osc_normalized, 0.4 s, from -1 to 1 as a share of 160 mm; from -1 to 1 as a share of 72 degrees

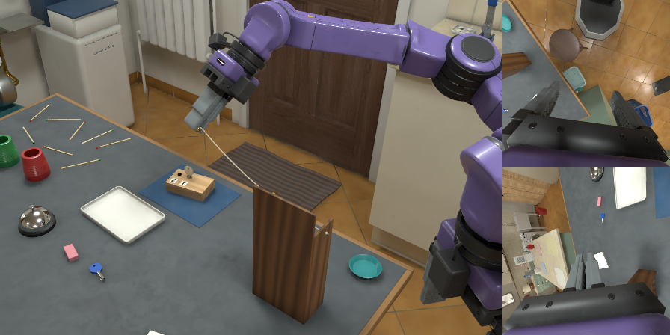R 630 -562 1185, 68 22 -70, -56 -45 -69, 8. L 419 -63 1197, 0 0 -100, 0 100 0, 94. Camera 716 237 1672, -18 -79 -59, -98 22 1

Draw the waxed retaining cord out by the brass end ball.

[0.070, -0.073, -0.253, 0.000, 0.000, 0.000, 0.99, 0.000, 0.000, 0.000, 0.000, 0.000, 0.000, -1.00]
